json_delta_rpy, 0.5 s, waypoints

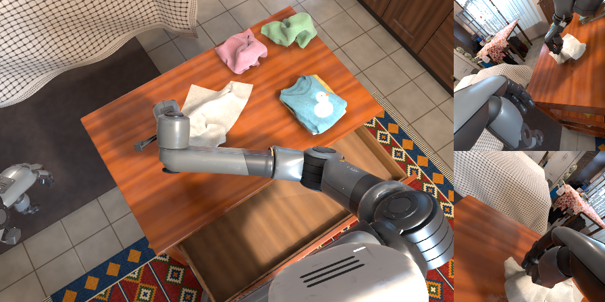R 613 6 878, 0 0 -100, 98 -20 1, 0, tips 15 51 119, 24 54 123, 6 56 124, -13 51 121. L 542 341 1016, 1 0 -100, -72 70 -1, 40, tips 17 -19 123, 26 -75 125, 6 -75 125, -15 -76 121. Base. Camera 143 74 1834, 32 -17 -93, -50 -87 -1

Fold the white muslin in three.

{"right": {"position": {"x": -17.7, "y": 34.8, "z": -9.6}, "rotation": {"roll": 0.1, "pitch": 0.4, "yaw": 0.9}, "thumb": {"thumb_x": 6.2, "thumb_y": 18.5, "thumb_z": -10.2}, "index": {"index_x": -1.0, "index_y": -14.8, "index_z": -6.9}, "middle": {"middle_x": 0.0, "middle_y": -8.7, "middle_z": -4.5}, "ring": {"ring_x": -0.1, "ring_y": 0.4, "ring_z": 0.0}}, "left": {"position": {"x": 0.2, "y": -0.2, "z": 0.5}, "thumb": {"thumb_x": 0.2, "thumb_y": -0.3, "thumb_z": 0.0}, "index": {"index_x": -0.2, "index_y": -0.1, "index_z": 0.0}, "middle": {"middle_x": 0.0, "middle_y": -0.1, "middle_z": 0.0}, "ring": {"ring_x": 0.2, "ring_y": 0.5, "ring_z": 0.0}}}
